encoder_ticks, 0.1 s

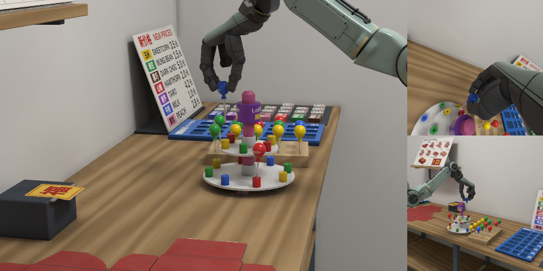R joints 8 25 100 -8 -89 10, 707 -100 1077, 1 -1 -100, 93 -36 1, 20, tips 19 36 148, 31 75 150, 8 76 149, -13 51 68. Torso joints 777. Base. Camera 317 1330 1324, 28 -93 -24, -96 -29 -2
2140,2336,3185,1955,1041,2167,20,19,36,148,31,75,150,8,76,149,-13,51,68,777,0,0,2048

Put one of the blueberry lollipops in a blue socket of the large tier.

2093,2301,3219,1952,1038,2180,5,20,45,146,30,69,148,8,72,148,-13,51,68,777,0,0,2048
